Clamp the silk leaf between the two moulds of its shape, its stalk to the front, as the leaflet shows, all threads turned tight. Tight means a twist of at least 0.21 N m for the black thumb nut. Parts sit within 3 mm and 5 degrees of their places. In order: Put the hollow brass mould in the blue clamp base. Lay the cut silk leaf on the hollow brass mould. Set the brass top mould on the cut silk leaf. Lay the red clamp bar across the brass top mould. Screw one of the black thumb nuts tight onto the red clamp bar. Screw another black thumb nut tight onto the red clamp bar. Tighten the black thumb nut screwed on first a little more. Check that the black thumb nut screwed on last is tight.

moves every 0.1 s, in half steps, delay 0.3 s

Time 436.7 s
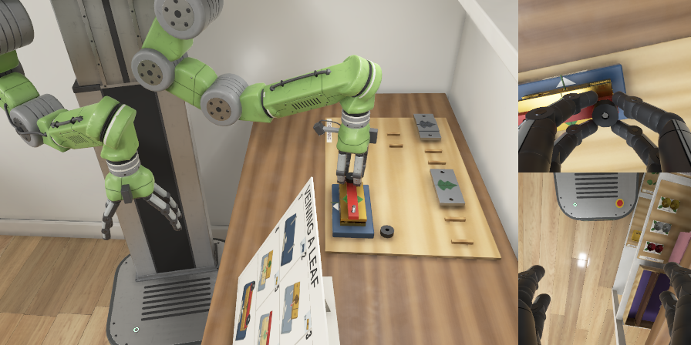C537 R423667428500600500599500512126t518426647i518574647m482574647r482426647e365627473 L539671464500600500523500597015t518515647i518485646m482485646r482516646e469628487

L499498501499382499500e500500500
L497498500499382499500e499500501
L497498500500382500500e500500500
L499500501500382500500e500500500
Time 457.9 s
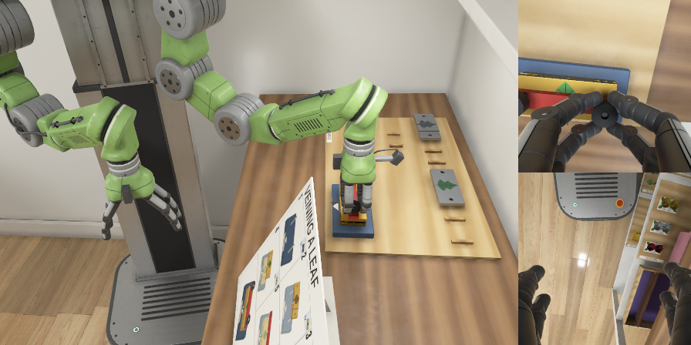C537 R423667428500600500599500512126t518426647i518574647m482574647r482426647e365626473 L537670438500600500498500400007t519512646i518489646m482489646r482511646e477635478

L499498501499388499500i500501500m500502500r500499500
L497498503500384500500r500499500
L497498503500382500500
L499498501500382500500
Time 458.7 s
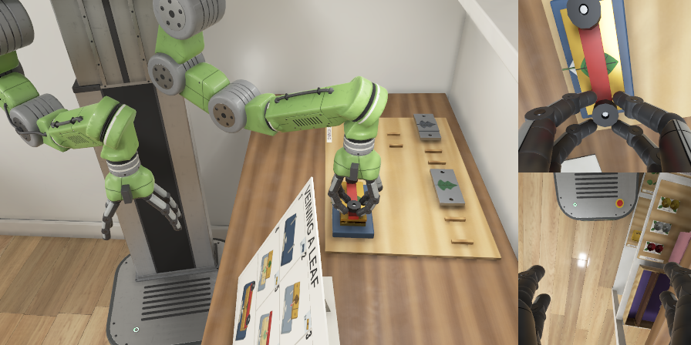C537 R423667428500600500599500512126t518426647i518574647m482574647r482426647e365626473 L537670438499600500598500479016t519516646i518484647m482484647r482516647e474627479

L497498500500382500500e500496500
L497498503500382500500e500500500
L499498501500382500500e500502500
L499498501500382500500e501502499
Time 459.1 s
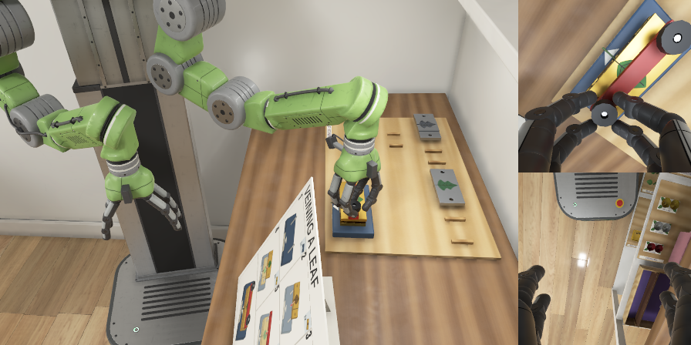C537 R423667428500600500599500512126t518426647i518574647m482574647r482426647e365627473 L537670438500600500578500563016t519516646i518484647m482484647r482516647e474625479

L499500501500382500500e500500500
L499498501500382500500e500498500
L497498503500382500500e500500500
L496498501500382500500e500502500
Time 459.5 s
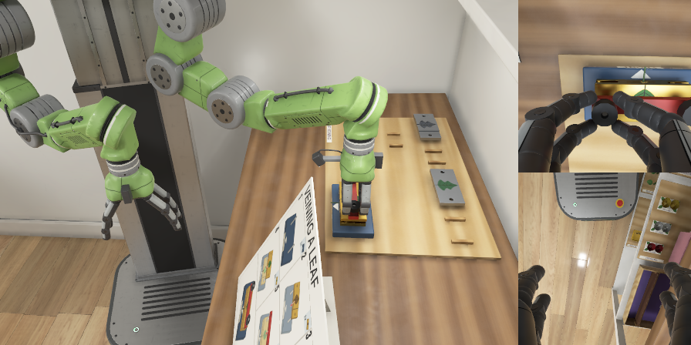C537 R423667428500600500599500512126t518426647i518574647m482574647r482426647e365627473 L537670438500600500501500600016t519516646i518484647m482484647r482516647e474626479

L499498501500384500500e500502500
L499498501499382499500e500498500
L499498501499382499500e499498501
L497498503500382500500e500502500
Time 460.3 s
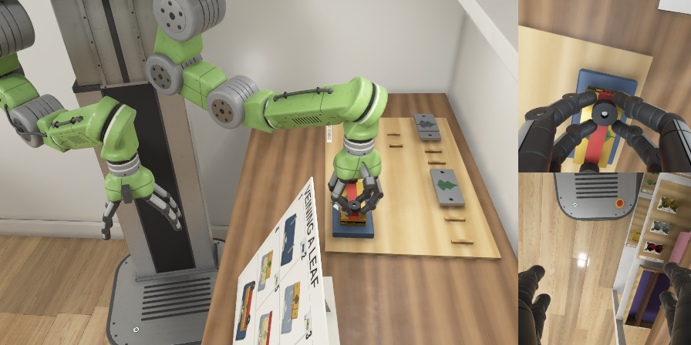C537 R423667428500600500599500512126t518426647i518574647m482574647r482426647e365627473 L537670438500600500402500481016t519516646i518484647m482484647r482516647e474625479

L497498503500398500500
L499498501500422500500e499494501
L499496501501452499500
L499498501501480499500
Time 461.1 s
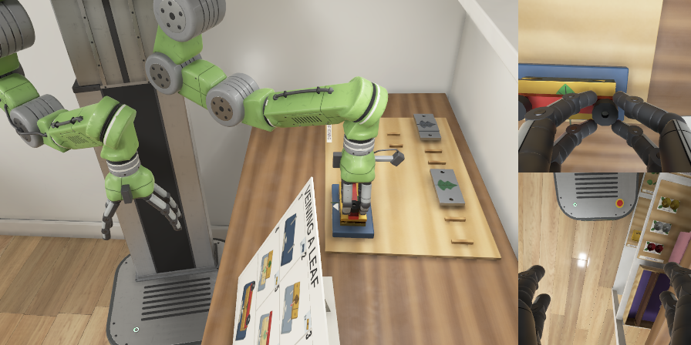C537 R423667428500600500599500512126t518426647i518574647m482574647r482426647e365627473 L537670438500600501490501400016t519516646i518484647m482484647r482516647e474624479

L499498501500508500500i500505500m500505500
L497498500500510500500t500495500i500506500m500505500r500495500
L497498500500514500500t500495500i500506500m500506500r500495500
L497498503500530500500t500495500i500501500m500506500r500495500
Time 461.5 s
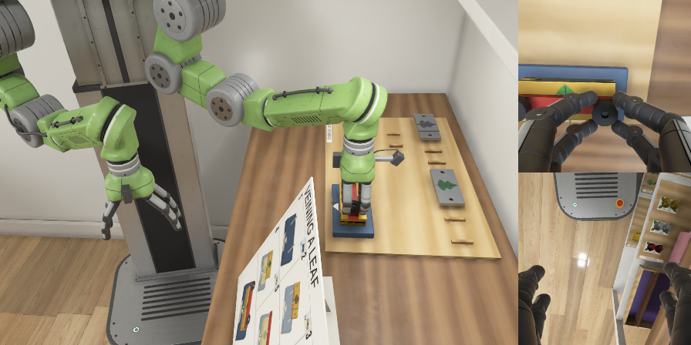C537 R423667428500600500599500512126t518426647i518574647m482574647r482426647e365627473 L537670438500600500488500401014t519515647i518485647m482485647r482515647e474624480

L497498503500552500500t500495500m500507499r500499500
L499500501500578500500t500498499i500505498m500504498r500497499
L499500501500598500500t499494496i500513495m500510495r500489495
L499500501500606500500t499489494i500520491m500517491r500482491
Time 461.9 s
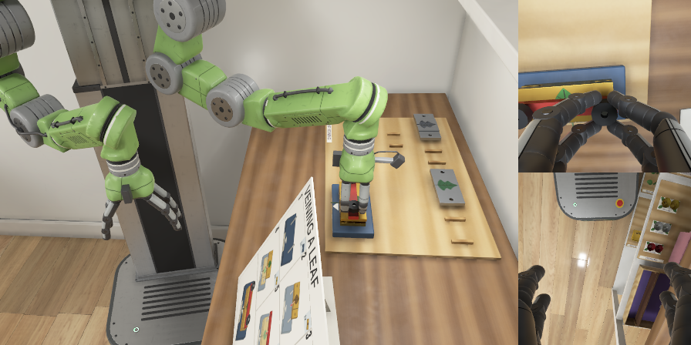C537 R423667428500600500599500512126t518426647i518574647m482574647r482426647e365627473 L537670438500600500475500403005t519510647i518489648m482490648r482511647e474624479

L499498501500610500500t499486493i500523489m500520489r500479489
L497498500500610500500
L497496500500608500500i500520490m500517491r500483491e501502499
L496496501500610500500e500494500
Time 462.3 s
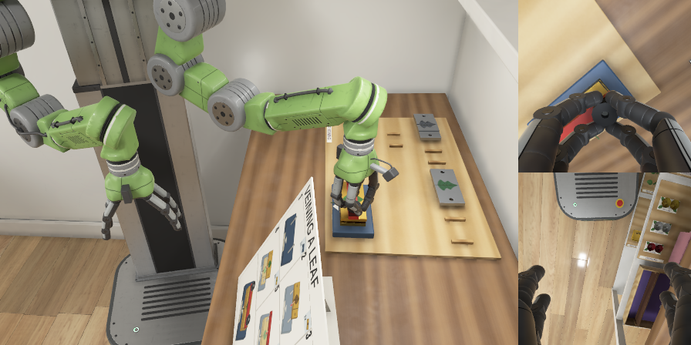C537 R423667428500600500599500512126t518426647i518574647m482574647r482426647e365627473 L537670438500600500420500440001t519507646i518491647m482493646r482508646e474627479

L496496501500610500500e501494499
L496496501500608500500e500498500
L496496501500608500500e503498497
L496496501500610500500e503498497
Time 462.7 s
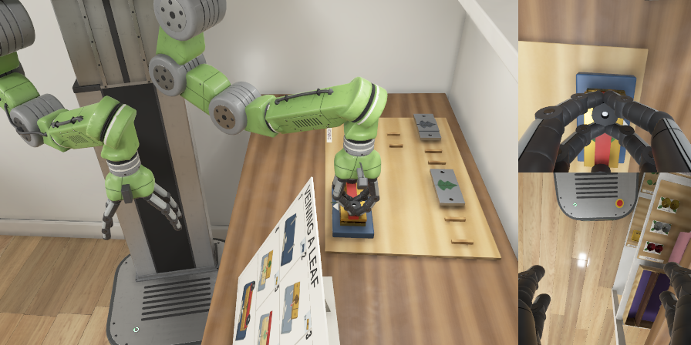C537 R423667428500600500599500512126t518426647i518574647m482574647r482426647e365626473 L537670438500600500402500518000t520505645i518492646m482496645r482506645e474629479

L496496501500610500500e503496497
L496496501500610500500e503498497
L497496503500610500500e503498497
L497496503501608499500e501498499
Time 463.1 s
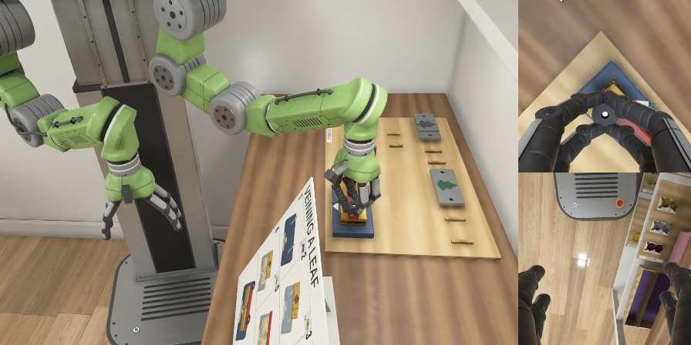C537 R423667428500600500599500512126t518426647i518574647m482574647r482426647e365627473 L537670438500600500446500584000t520505645i518492646m482496645r482506645e474629479

L497496503501608499500e501498499
L497496503500608500500e501500499
L497496503500610500500e501500499
L497496503500610500500e500498500
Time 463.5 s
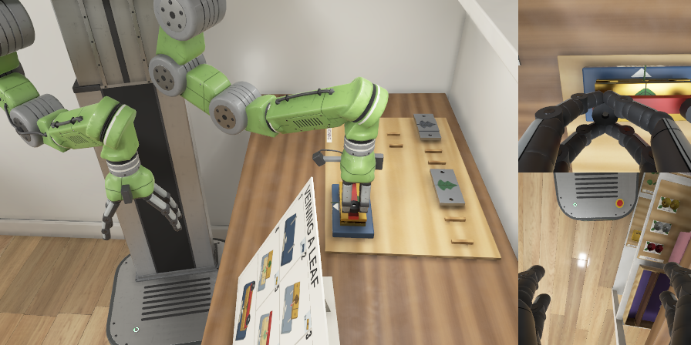C537 R423667428500600500599500512126t518426647i518574647m482574647r482426647e365626473 L537671438500600500525500597000t520505645i518492646m482496645r482506645e475629479

L499496504500610500500e500498500
L499496504499610499500e500500500
L499496504500610497500e500500500
L500496503500608497500e500498500
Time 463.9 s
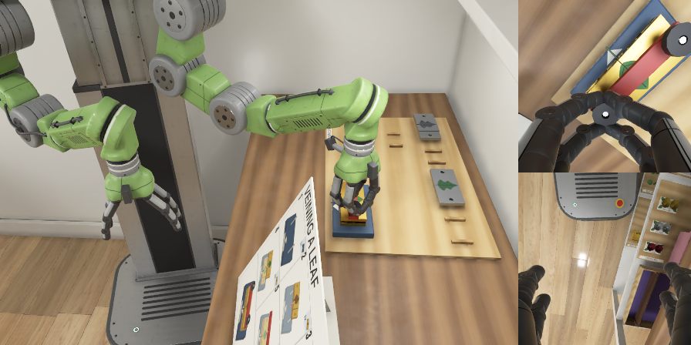C537 R423667428500600500599500512126t518426647i518574647m482574647r482426647e365627473 L537671438499600500588501548000t520505645i518492646m482496645r482506645e475629479

L500496503500608500500e501498499
L499496501500610500500
L499496501499610499500
L499496501499610499500
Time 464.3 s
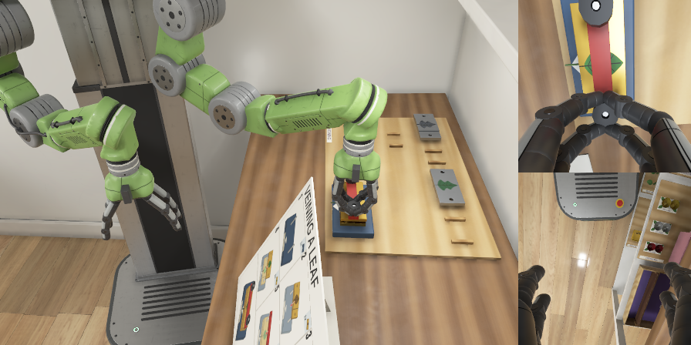C537 R423667428500600500599500512126t518426647i518574647m482574647r482426647e365627473 L536671438500600500595500469000t520504645i518492646m482496645r482506645e475629479

L499496501500604500500
L499496501500588500500
L500496500500566500500
L499496501500536500500
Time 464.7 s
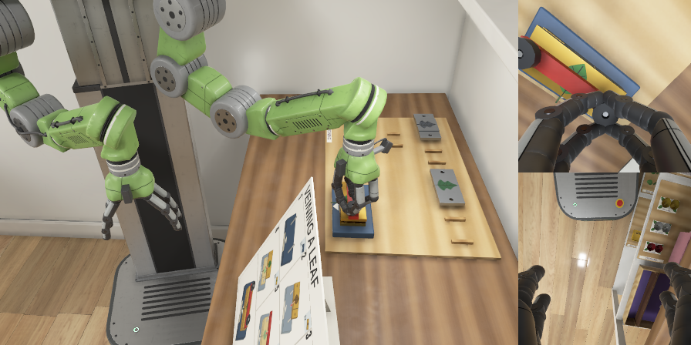C537 R423667428500600500599500512126t518426647i518574647m482574647r482426647e365627473 L536671439500600500542500409000t520505645i518492646m482496645r482506645e475632479

hold
Lt498492496i500517492m500513493r500486493
Lt498493497i500515493m500511495r500488495
Lt499493497i500516493m500512494r500487494
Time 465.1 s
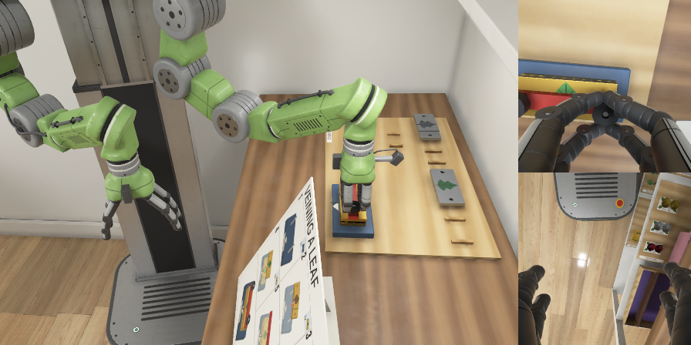C537 R423667428500600500599500512126t518426647i518574647m482574647r482426647e365627473 L537671439500600501493501400000t520505645i518492646m482496645r482506645e476634478

L499496499499498499500t499497498i500510495m500507496r500492496
L499496499499494499500t499505500i500500498m500496499r500502499
L499496499500492500500t499510501i500493500m500489501r500509501
L499496499500486500500t499511501i500492500m500489501r500510501
L499496501500468500500t498510502i500492501m500489502r500510502
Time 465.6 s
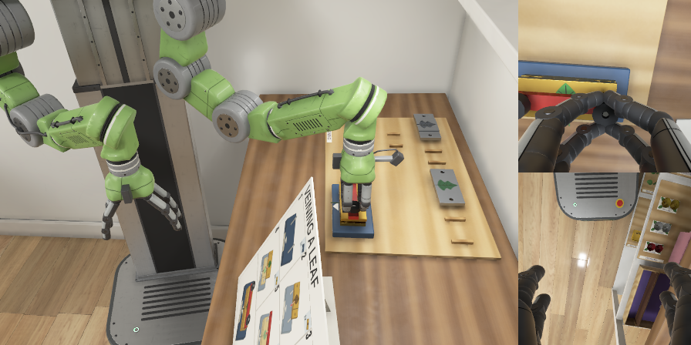C537 R423667428500600500599500512126t518426647i518574647m482574647r482426647e365627473 L537671439500600500493500400000t520505645i518492646m482496645r482507645e476634478

L497498503500448500500t499504501m500492501
L497500503500420500500t500500501i500499500m500498500r500501500
L499498501500394500500t500499500i500501500m500501500r500499500
L499498501500384500500
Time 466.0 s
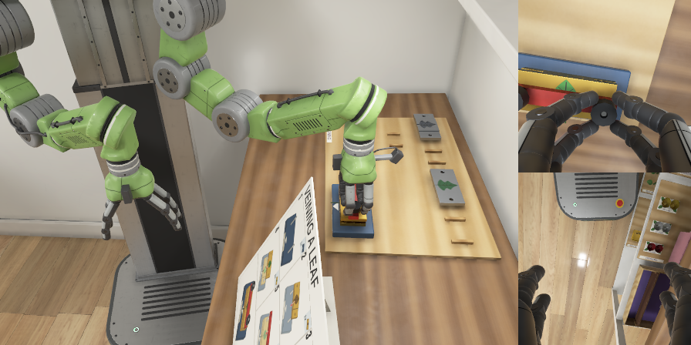C537 R423667428500600500599500512126t518426647i518574647m482574647r482426647e365627473 L537670438500600500507500400016t519516646i518484646m482485646r482516646e476633478

L499498501499382499500m500502500
L496498501499382499500
L496498501500382500500e497488503
L499498501500382500500e500498500
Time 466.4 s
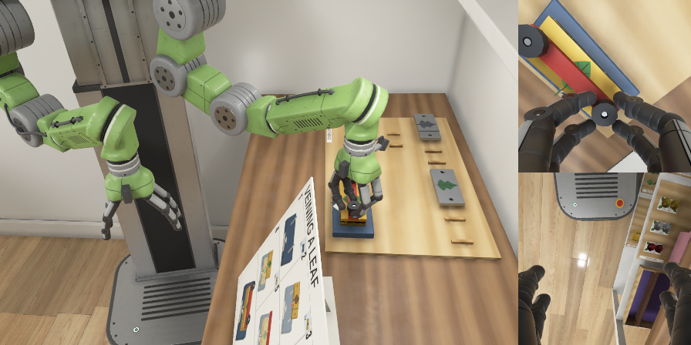C537 R423667428500600500599500512126t518426647i518574647m482574647r482426647e365627473 L537670438500600501571501429017t518516647i518483647m482483647r482517647e475629479

L499498501500384500500e500500500
L499498501500384500500e500500500
L499498501500382500500e500502500
L499498501500382500500e500502500
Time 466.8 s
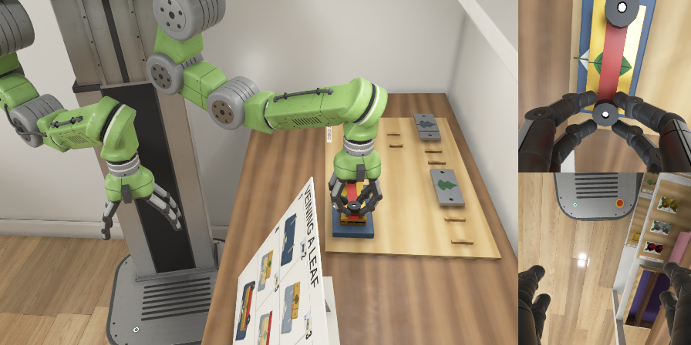C537 R423667428500600500599500512126t518426647i518574647m482574647r482426647e365627473 L537670438500600500599500511016t518516647i518484647m482484647r482516647e474626479

L499498501500382500500e500500500
L499498501500382500500e499498501
L499498501499382499500e499500501
L499498501500382500500e499502501
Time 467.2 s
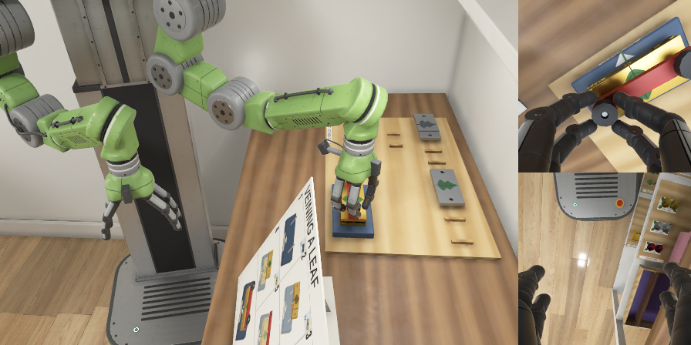C537 R423667428500600500599500512126t518426647i518574647m482574647r482426647e365627473 L537670438500600500555500583016t518516647i518484647m482484647r482516647e474626479

L497498503500382500500e500502500
L499498501500382500500e500500500
L497498500500382500500e499500501
L497498500500382500500e499500501
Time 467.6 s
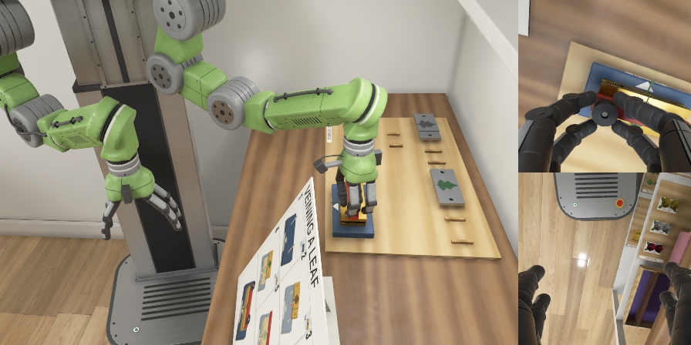C537 R423667428500600500599500512126t518426647i518574647m482574647r482426647e365627473 L537670438500600500460500592016t518516647i518484647m482484647r482516647e474626479

L499498501499382499500e499500501
L499498501499382499500e499502501
L497498503500382500500e499500501
L497498503500382500500e500500500
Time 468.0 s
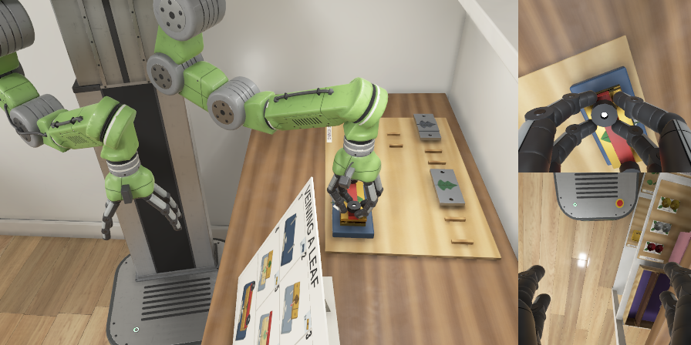C537 R423667428500600500599500512126t518426647i518574647m482574647r482426647e365627473 L537671438500600500407500538016t518516647i518484647m482484647r482516647e474626479

L499496501500382500500e500500500
L499498501500382500500
L499498501500386500500e499492501
L496498501500408500500
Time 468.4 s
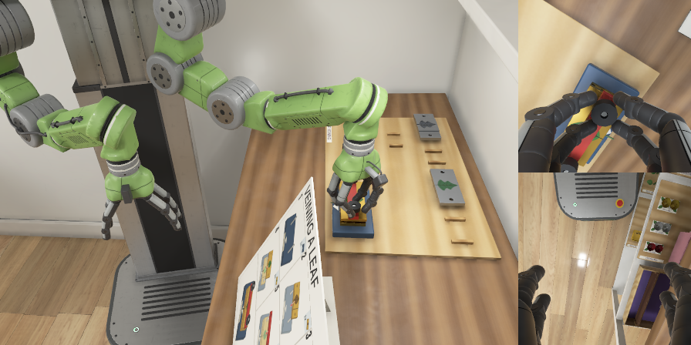C537 R423667428500600500599500512126t518426647i518574647m482574647r482426647e365627473 L537670438500600500412500452016t518516647i518484647m482484647r482516647e474626479

L499498501500434500500
L499498501501464499500
Le500504500
L497498500499498499500
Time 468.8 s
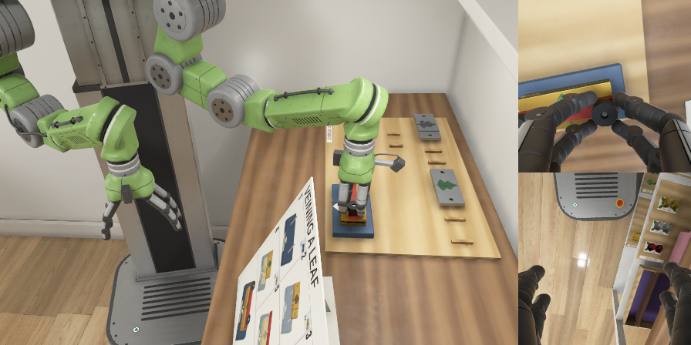C537 R423667428500600500599500512126t518426647i518574647m482574647r482426647e365627473 L537670438499600500474500403016t518516647i518484647m482484647r482516647e474624479

hold
hold
L497498503500506500500t500497500i500503500m500503500r500497500
L497498503500510500500t500495500i500505500m500505500r500495500
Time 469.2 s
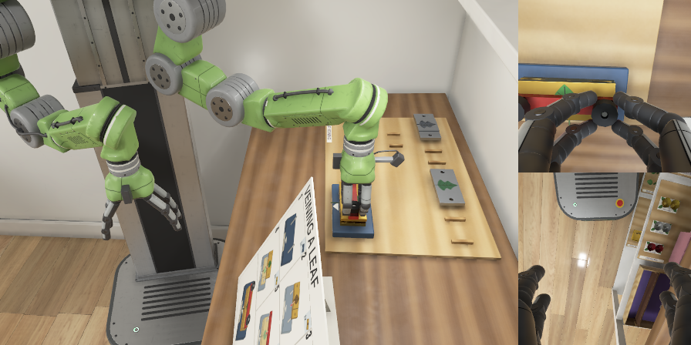C537 R423667428500600500599500512126t518426647i518574647m482574647r482426647e365627473 L537671438500600500490500400016t518516647i518484647m482484647r482516647e474624479

L499498501500510500500t500495500i500505500m500505500r500495500
L499498501500514500500t500495500i500505500m500505500r500495500
L499498501500530500500t500494500i500500499m500505500r500495500
L499498501500552500500t500500499i500499500m500500499r500495500
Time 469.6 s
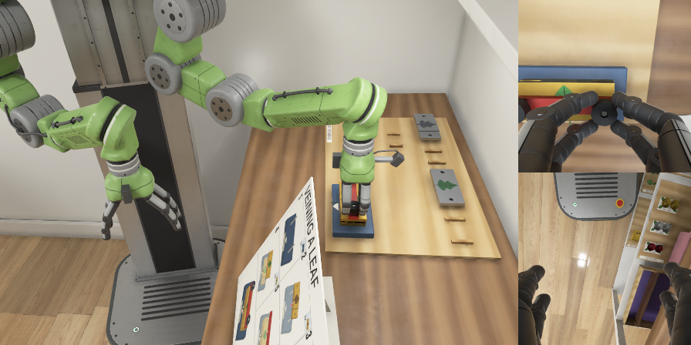C537 R423667428500600500599500512126t518426647i518574647m482574647r482426647e365627473 L537670438500600500487500401012t518514647i518486647m482486647r482514647e474624480

L499498501500578500500m500499500r500494500
L499498501500598500500t500495498i500506498m500506498r500494497
L499498501500606500500t500489497i500514495m500514495r500488494
L500498503500608500500t500485494i500520491m500520491r500482490
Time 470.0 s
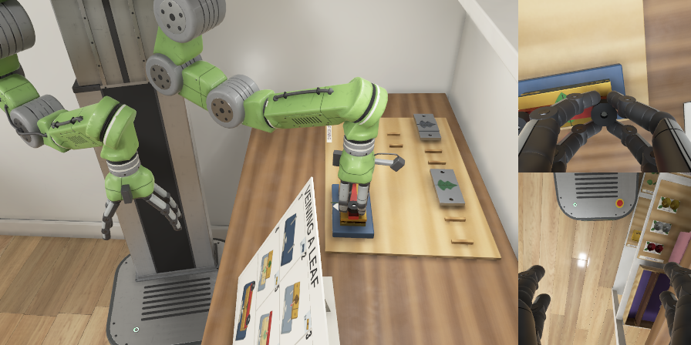C537 R423667428500600500599500512126t518426647i518574647m482574647r482426647e365627473 L537670438500600500464500407006t519509647i518487647m482490647r482510647e474625479

L500498503500610500500t500486494i500520491m500520490r500481490
L499498501500610500500i500519491e500502500
L497496500500610500500
L497496500500610500500e501500499
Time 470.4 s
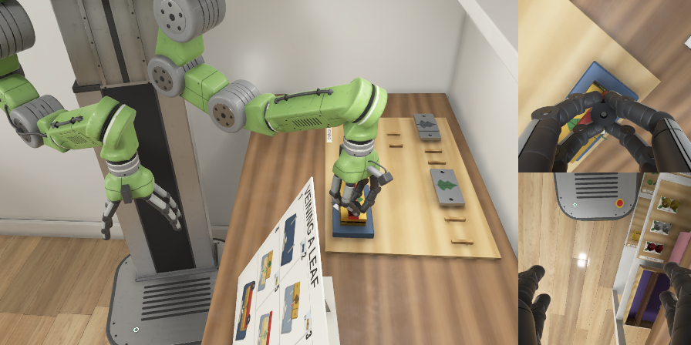C537 R423667428500600500599500512126t518426647i518574647m482574647r482426647e365627473 L537671438500600500409500458001t519507646i518490646m482493646r482508646e475628479

L497496500500610500500e500498500
L497496500500608500500e500496500
L497496500500608500500e501498499
L497496500500610500500e501500499
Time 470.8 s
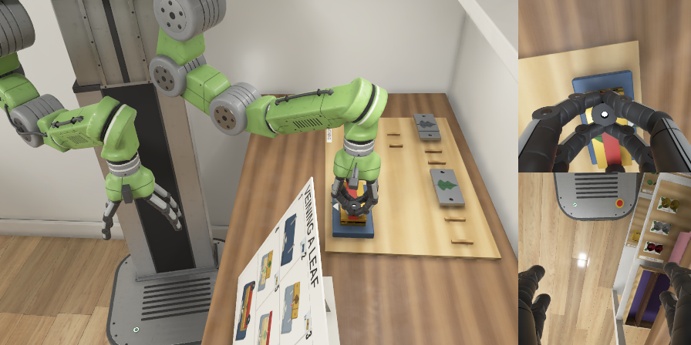C537 R423667428500600500599500512126t518426647i518574647m482574647r482426647e365627473 L537671438500600500407500538000t520505645i518490646m482495645r482507646e475629479

L497496500500610500500e501500499
L496496501500610500500e500498500
L496496501500610500500e500498500
L496498501500610500500e500500500
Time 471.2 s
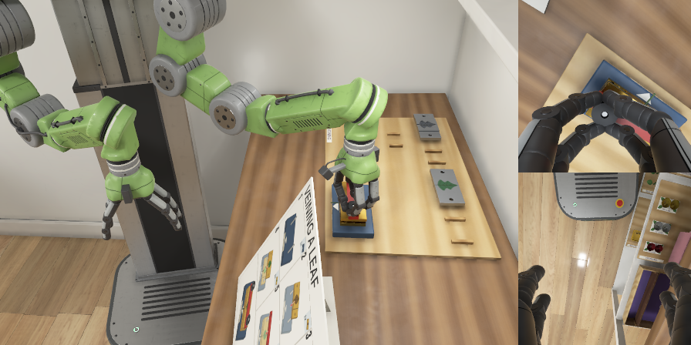C537 R423667428500600500599500512126t518426647i518574647m482574647r482426647e365627473 L537671438500600500464500593000t520504645i518490646m482495645r482507646e475629479

L496496501500610500500e501500499
L497496503500608500500e501498499
L497498503500608500500e500498500
L497496503500610500500e500500500
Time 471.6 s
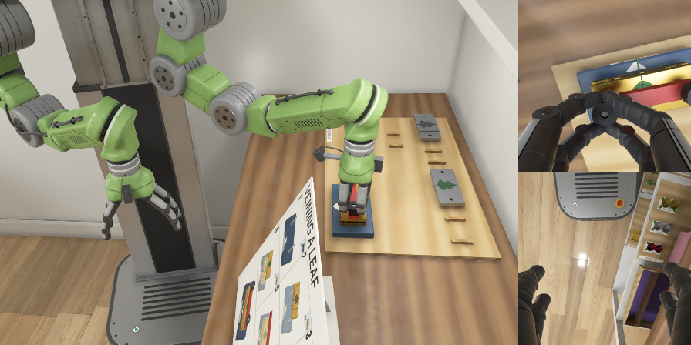C537 R423667428500600500599500512126t518426647i518574647m482574647r482426647e365627473 L537671438500600500544500590000t520504645i518490646m482495645r482507646e475629479

L497496503500610500500e500500500
L497496503499610499500e500500500
L497496503499610499500e499498501
L499496501500610500500
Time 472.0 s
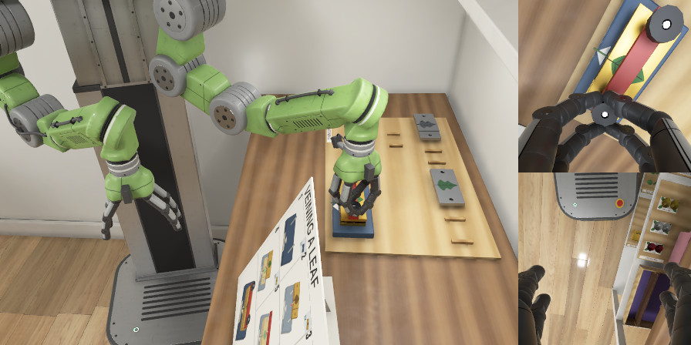C537 R423667428500600500599500512126t518426647i518574647m482574647r482426647e365627473 L537671438499600500596500529000t520504645i518490646m482495645r482507646e475629479

L499496501500608500500e503502497
L499496501499608499500
L499498501499610499500
L499496501500606500500
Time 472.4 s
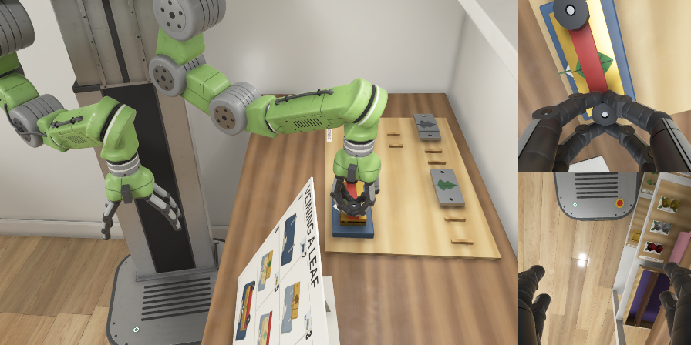C537 R423667428500600500599500512126t518426647i518574647m482574647r482426647e365627473 L537671438499600500587501450000t520504645i518490646m482495645r482507646e475629479

L499496501500588500500
L499498501500566500500
L499496501500536500500
hold
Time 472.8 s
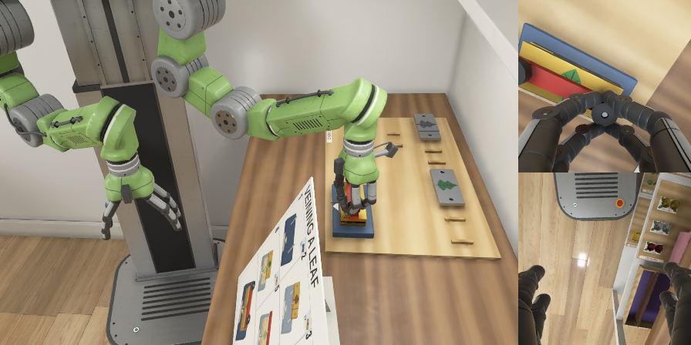C537 R423667428500600500599500512126t518426647i518574647m482574647r482426647e365626473 L537671438500600500524500403000t520504645i518490646m482495645r482507646e476632478

Lt498492496i500516493m500514493r500485493
Lt498493496i500514493m500512494r500487493
Lr500486493
L499498501499498499500t499496498i500510496m500507496r500491496
